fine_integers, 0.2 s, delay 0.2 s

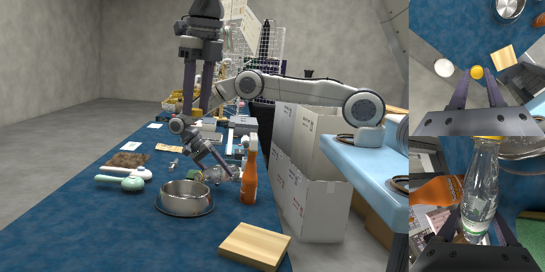R 658 -318 50, -70 15 -70, 64 -32 -70, 59. L 719 133 360, 5 -5 -100, -68 -73 0, 31. Camera 643 805 468, 8 -97 -24, -99 -10 7
65777,-31765,5047,-20558,-13759,7201,5912,71889,13346,35959,28972,-11412,982,3074

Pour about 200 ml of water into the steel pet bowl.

65815,-31788,5272,-20610,-13681,7439,5493,71876,13352,35970,28972,-11408,997,2591
